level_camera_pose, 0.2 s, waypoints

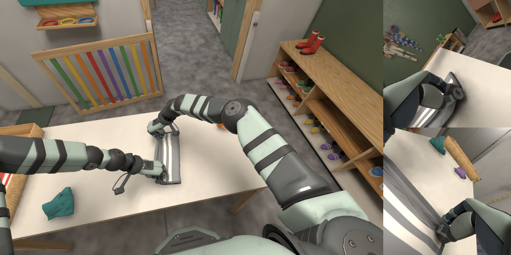R -154 660 423, 2 100 0, -100 2 -6, 2, tips 13 23 105, 18 38 104, 4 39 105, -11 39 102. L -126 660 236, 11 99 2, -99 11 -12, 6, tips 12 -32 104, 15 -51 105, 4 -50 105, -10 -44 102. Base. Head -12 54. Camera 690, 0 81 59, 100 0 0
R462665356502600500400502494002t500500500i500500500m500500500r500500500 L469665309511599502401511488006t500500500i500500500m500500500r500500500 B500500500 E500500

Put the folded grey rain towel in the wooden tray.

R463661356502600500400502494000t503533486i497484492m500491495 L470661309511599502401511488000t504472485i501515494m500509496r500502499
